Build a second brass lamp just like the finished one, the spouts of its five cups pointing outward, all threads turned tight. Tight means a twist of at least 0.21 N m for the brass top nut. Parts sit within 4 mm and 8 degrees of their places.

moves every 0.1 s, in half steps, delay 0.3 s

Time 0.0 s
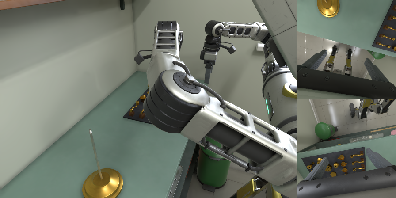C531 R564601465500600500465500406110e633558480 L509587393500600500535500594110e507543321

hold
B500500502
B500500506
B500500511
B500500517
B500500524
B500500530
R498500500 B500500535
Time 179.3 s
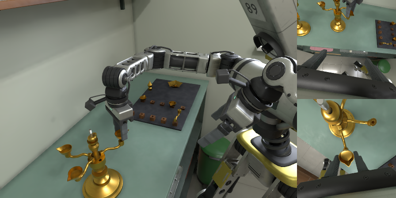C531 R470616384498600500445499584040e501570449 L534586353450582528550500587110e582553269

R500512500
R500512500500500498500
hold
hold
hold
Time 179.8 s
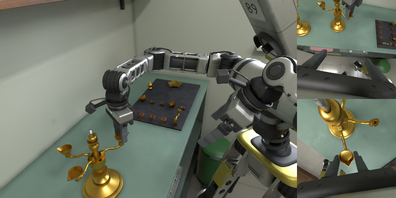C531 R470619384498600500445499584040e501572449 L534586353450582528550500587110e582553269

R500500500500500500510
hold
hold
hold
R500496500
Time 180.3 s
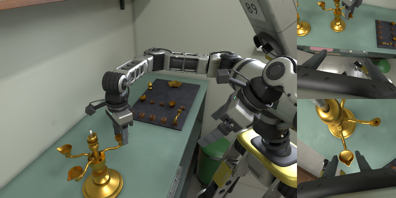C531 R470619384498600500445499584050e501572449 L534586353450582528550500587110e582553269

R500490500
R504482504
R507476513500498502500
R511476529498494504500
R520484551495490507500
R530498572493486509500
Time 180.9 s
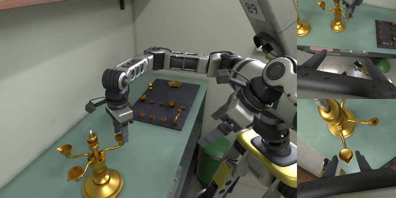C531 R470616385498600500445499583050e501571450 L534586353450582528550500587110e582553269

R536510591491484511500
R541520599489482511500
R542524602489480511500
R544524602489480511500
R544524602489480509500
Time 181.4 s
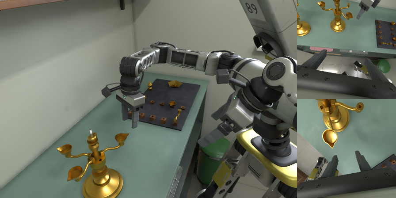C531 R478616405489599492434499575050e510573476 L534586353450582528550500587110e582553269

R544522604489480509500
R544522602489480509500
R549524596487480509500
R556526589487480509500e647500552
R567530576487482509500e647502533
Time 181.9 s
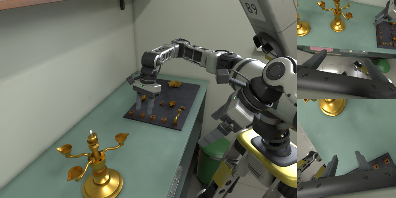C531 R490622433482596478421499561050e541577504 L534586353450582528550500587110e582553269

R579534562487482507500e645504517
R589538549489484505500
R594544537489484505500
R587548528489486505500
R570550522492488503500e587504476
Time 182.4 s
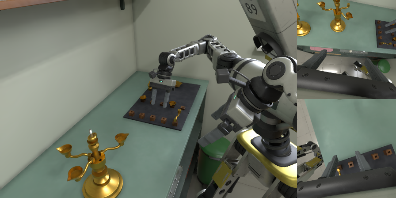C531 R510631452480591463412500547050e581577512 L534586353450582528550500587110e582553269

R548548516496492502500
R527544509498496500500
R512534503
R504522502
R502510500
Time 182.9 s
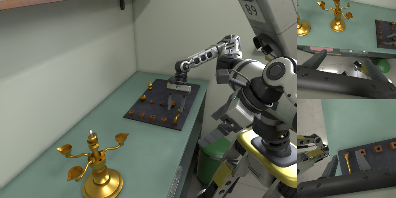C531 R526644457481588456408500539050e602576507 L534586353450582528550500587110e582553269

R500504500
hold
hold
hold
R500504500500500500474
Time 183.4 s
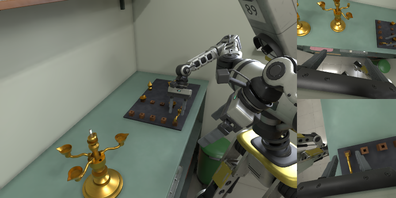C531 R527647457482588456408500539050e601576507 L534586353450582528550500587110e582553269

R502510502
R502520502
R502528502
R502532502500498500500e492512503 Le498500500
R500528502
R500518500
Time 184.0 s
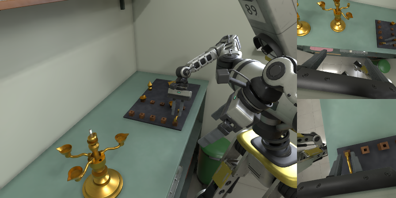C531 R527651457482588456408500539024e599576508 L534586353450582528550500587110e582553269

R500510500
hold
R500502500
hold
hold
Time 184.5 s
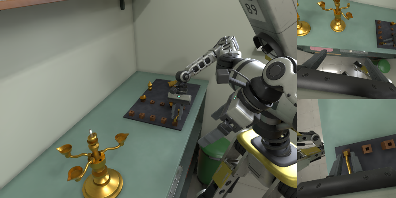C531 R527656458482588456408500538024e598578508 L534586353450582528550500587110e582553269

R500500500500500500475
hold
hold
hold
hold
R500496500
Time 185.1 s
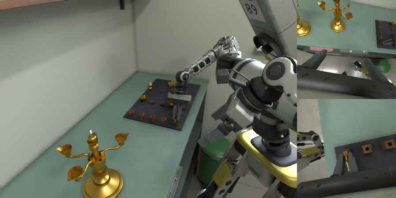C531 R527656458482588456408500538011e598578508 L534586353450582528550500587110e582553269

R500490500
R502476502
R500464500
R494450497500504500500
R485438492500506500500e508500499
R468428482500514500500
R447424472500522500500
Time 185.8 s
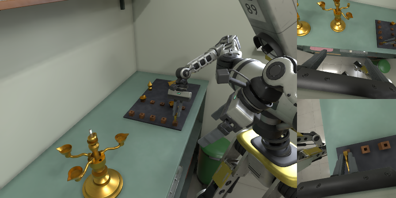C531 R527650458482588456408500538011e600577508 L534586353450582528550500587110e582553269

R428426463500530498500
R415428456500534500500e401504521
R409428453500538500500e383508518
R409426453500538500500e370506509
R409426453502538500500
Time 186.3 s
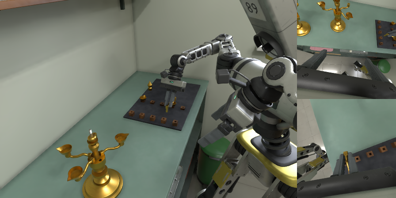C531 R514630451474588460417501555011e592576510 L534586353450582528549500587110e582553269

R409428455502540500500
R411428455500540500500
R411428453500540500500
R413430451500538498500
R415436450500538498500
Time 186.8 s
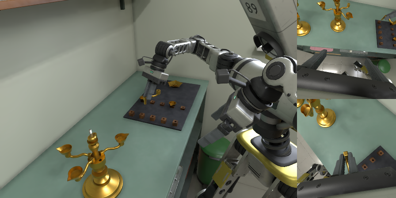C531 R487608437462589474444500583011e550576508 L534586353450582528549500587110e582553269

R428452441500540500500
R446470427502542500500
R466496411502542500500e418480406
R484516399500544500500e428482397
R495530393500544500500e436490392
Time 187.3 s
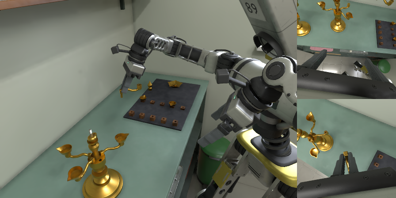C531 R468594424457589488475501597011e524572493 L534586353450582528549500587110e582553269

R499536389500544498500e444492379
R499538385500544498500e455496372
R501536385498544498500e469488369
R503538386498544498500e484478365
R501536387498544500500e498478363
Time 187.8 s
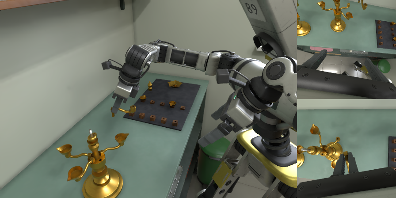C531 R464601396457590507516499599011e505569464 L534586353450582528549500587110e582553269

R498536399498540500500e507496370
R494536417498534500500
R484536450498526500500
R474534479498516500500
R471530503498508500500
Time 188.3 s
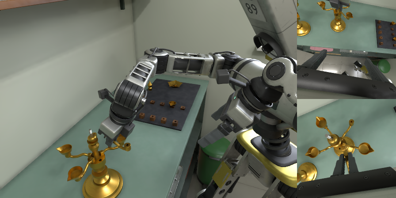C531 R463612365465591524556499583011e502566421 L534586353450582528549500587110e582553269

R474524513
R480514514
R489506509
hold
R500500500
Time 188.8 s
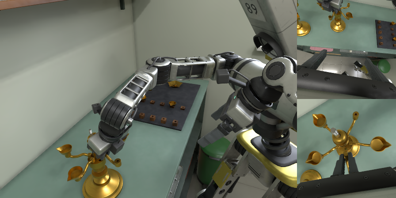C531 R457618364467591526562500578011e503570416 L534586353450582528550500587110e582553269

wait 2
R498500502
R494502503
R491502505
R493502505
R496504504
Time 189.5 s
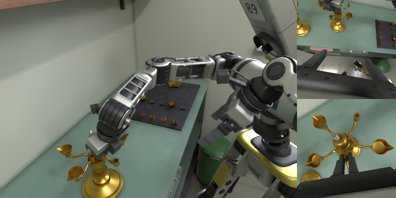C531 R456619365467591526562500578011e503571417 L534586353450582528550500587110e582553269

R498506502
R500508500
R500510500
R500516500
R502520500
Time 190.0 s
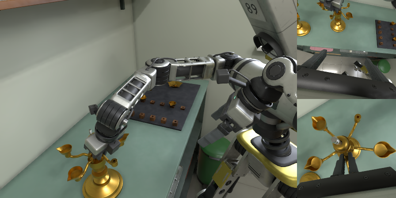C531 R455621366467591526562500578011e503571417 L534586353450582528550500587110e582553269

R502518500
R500514498
hold
hold
hold
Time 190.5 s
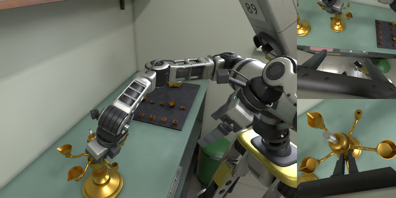C531 R455625366467591526562500578011e502574417 L534586353450582528550500587110e582553269

hold
hold
hold
R502498498
hold
hold
R502500498500498500540
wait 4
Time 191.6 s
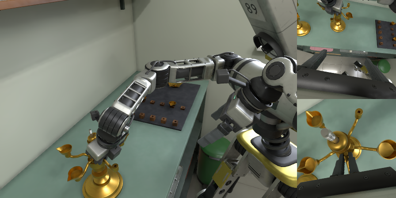C531 R455626365466591526561500579028e502574417 L534586353450582528550500587110e582553269

hold
R500496500
R502490498
R506478497
R513466495
R526458499496494498500
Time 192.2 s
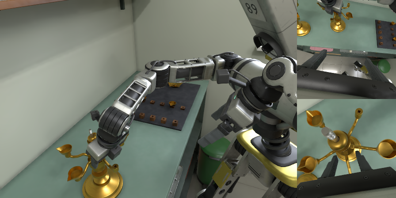C531 R455625365467591526561500579051e502574417 L534586353450582528550500587110e582553269

R546456505495484493500
R569460516493474487500
R589470527490464483500
R604478537490456479500
R614482542491452475500
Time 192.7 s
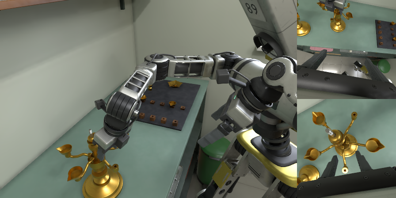C531 R465614366468593519552500585051e501568425 L534586353450582528550500587110e582553269

R616482544493452473500e505486579
R615482546497452471500e510478572
R608488555499454472500
R593498565501458476500
R569508583500464480500
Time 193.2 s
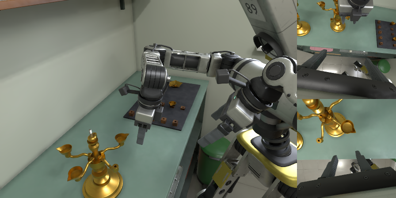C531 R495608377485599501512500599051e501565448 L534586353450582528550500587110e582553269

R549520596502470484500
R533530609504474486500
R525534616503478488500
R520536617503480488500
R518536619503480490500
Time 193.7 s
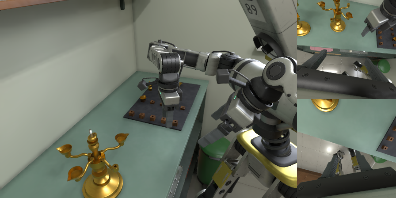C531 R512611400500600500480500598051e508571471 L534586353450582528550500587110e582553269

R518536619503478490500
R518534617505478491500
R518534617505480493500
R518534617505480493500
R520534617505480493500
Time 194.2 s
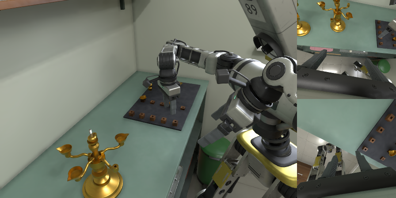C531 R517621432509600503461501592051e532577499 L534586353450582528550500587110e582553269

R518534617505480493500
R516534619505478493500
R516534619507478493500
R516534617507480495500e586490506
R517534615507480495500
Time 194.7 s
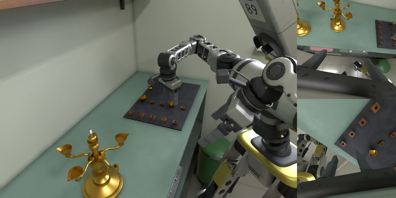C531 R522630461515599508447501585051e558575510 L534586353450582528550500587110e582553269

R516538603505480495500
R514546584505484495500
R507546559504490496500
R502542534504494498500
R500534516502496500500
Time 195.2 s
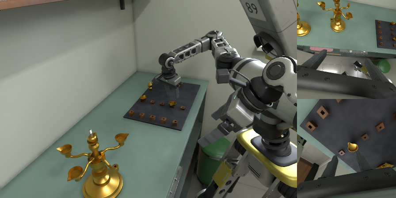C531 R527641493518597516431501573051e581571512 L534586353450582528550500587110e582553269

R500522504
R500510500
R500504498
hold
hold
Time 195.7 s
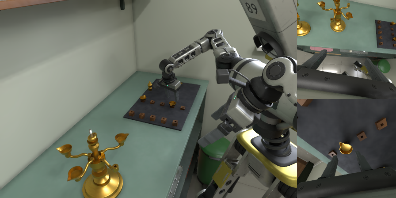C531 R527649498518597519429500570051e580570512 L534586353450582528550500587110e582553269

hold
R500504500e500508500
R500510502
R502520502
R502528502
R502532502
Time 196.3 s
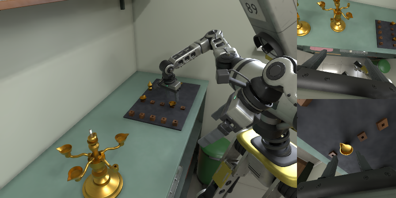C531 R527650497518597519429500570051e580571512 L534586353450582528550500587110e582553269

R502528500
R500520500
R500510500
R500504500
hold
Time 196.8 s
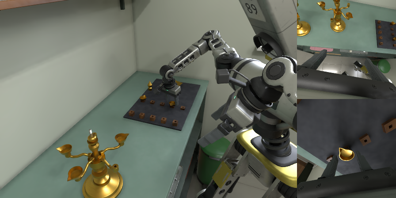C531 R528657498519596519429500570051e577571512 L534586353450582528550500587110e582553269

hold
R500500500500500500460
R500500500500500500460
R500500500500500500460
hold
hold
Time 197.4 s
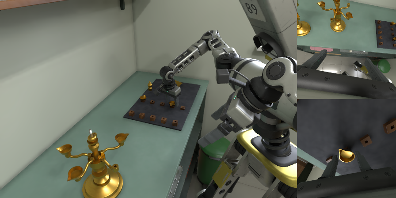C531 R528658498518597519429500570040e577571512 L534586353450582528550500587110e582553269

R500496500
R500488500
R500474498
R499462494
R494456479500496500500e512504501
R491456461500492500500
R485468436500490500500
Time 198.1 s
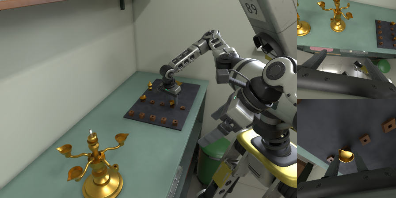C531 R528655498518597519429500570040e578570512 L534586353450582528550500587110e582553269

R480480413500486498500
R474490394500482498500
R471496386500482500500
R471498384500482500500
R473498384500482500500
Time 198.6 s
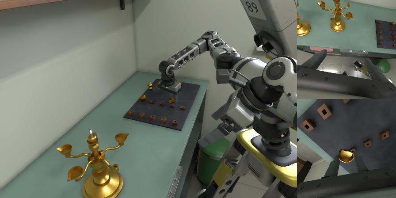C531 R524645481516596521422500563040e567573512 L534586353450582528549500587110e582553269

R473500384500482500500
R473500384500482500500
R471498384500480500500
R472498382500480500500
R472498382498482500500e403516398
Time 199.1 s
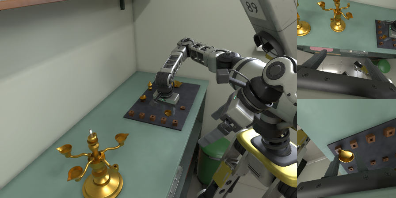C531 R516644450513596524413499549040e534580500 L534586353450582528549500587110e582553269

R472498382498482500500e416508393
R473496384500480500500
R473496384500480500500
R471496386500480502500
R467492387498480502500e465484387
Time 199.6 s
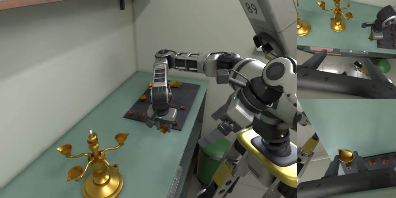C531 R508644418509596526405500533040e508585472 L534586353450582528549500587110e582553269

R460478397498476500500e476468398
R453464406500470500500e485462404
R445448417500466502500e494446415 Le500500502
R436436428500462502500e501442426
R432426431498460500500e506444428
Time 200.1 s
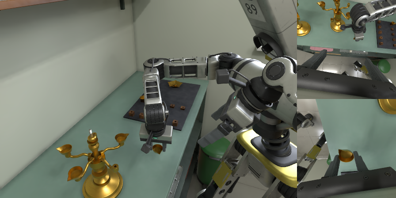C531 R499640388504596528401500513040e500580442 L534585353450582528549500587110e582553269

R431426433500460500500e514444431
R431426433500460502500e519450426
R433428436500460502500
R440444443500464502500
R449462454500470502500
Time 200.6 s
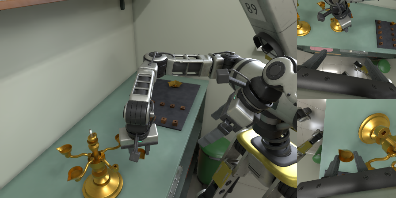C531 R484624370494596528402500481040e501568426 L534586353450582528549500587110e582553269

R464484468500480502500
R478502481500488502500
R489510493
R496508500
R500506500
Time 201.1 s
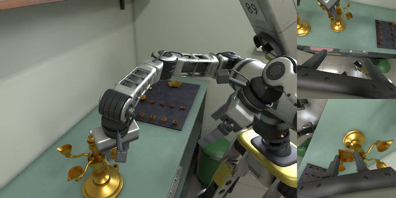C531 R470611356486596525412499453040e507562408 L534586353450582528549500587110e582553269

hold
hold
hold
hold
R500500502
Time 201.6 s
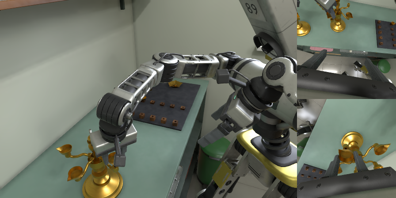C531 R468613355485596525413499451040e508563407 L534586353450582528550500587110e582553269

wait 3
R498506502
R498512502502498498500
R500514502
R500512502502498498500
R498510502
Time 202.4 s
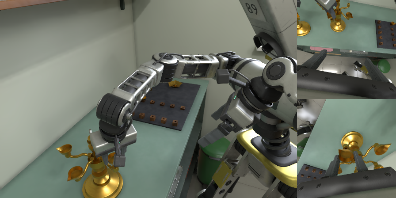C531 R468614356485596525413499451040e507564407 L534586353450582528550500587110e582553269

R500508500
R500508500
R500510500
R500512500
R500512500
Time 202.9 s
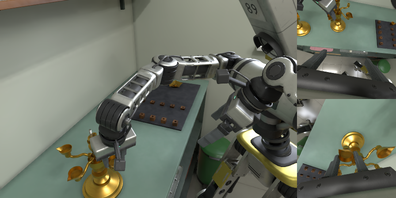C531 R468617356486596526413500450040e507565407 L534586353450582528550500587110e582553269

R500508502
hold
hold
hold
R500500500500500500512
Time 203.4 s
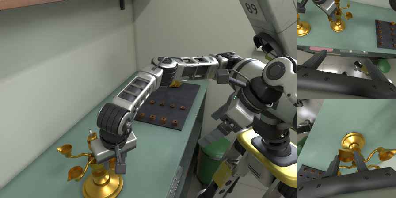C531 R468619356486596526413501450040e507567407 L534586353450582528550500587110e582553269

hold
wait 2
R500496500
R500488500
R500480504
R502472514
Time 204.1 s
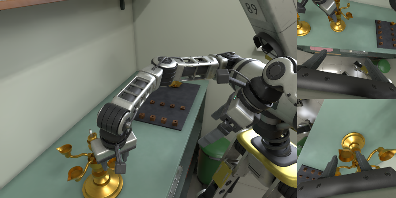C531 R468619356486596526413501450052e507566407 L534586353450582528550500587110e582553269

R504470537500502500500
R505472561
R508482588500502498500
R509490608500504498500
R510498618
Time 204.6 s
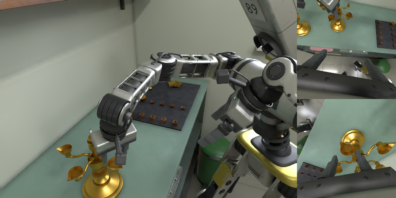C531 R468613362486595526413500450052e504562416 L534586353450582528550500587110e582553269

R512502620498506500500
R512506620498510498500
R512510620496512496500
R512518620496516496500
R512524618494520497500
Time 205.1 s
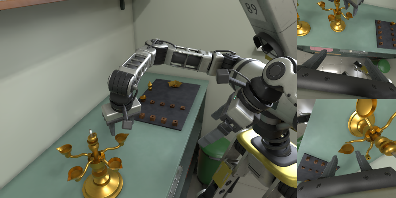C531 R471611388486596525412500453052e502561442 L534586353450582528550500587110e582553269

R512530616494524497500
R512530616494526497500
R512530616492526497500e559522594
R512528616492526497500e566518586
R512528616492524497500
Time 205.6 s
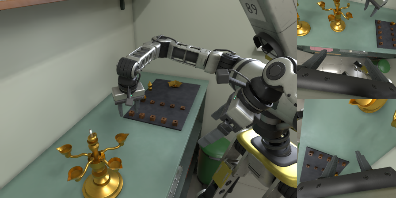C531 R474616420492597522405500468052e510566473 L534586353450582528550500587110e582553269

R513530614492524499500
R513530614492526499500
R511528614492526499500
R511528614494524499500
R511528614494524501500
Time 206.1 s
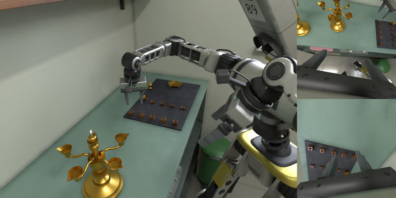C531 R478625455499599515400500494052e532574499 L534586353450582528550500587110e582553269

R510530616492526501500
R510528616492526501500
R511530614494524501500
R509530610494524503500
R508534600494522503500
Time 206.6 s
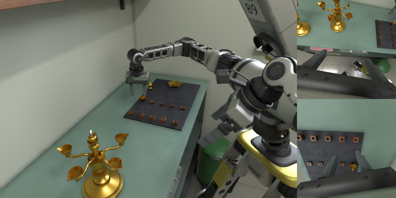C531 R481633486502600507402501518052e549578508 L534586353450582528550500587110e582553269

R507540581496518504500
R505544557498512502500
R502542532
R500532514500502500500
R500520504
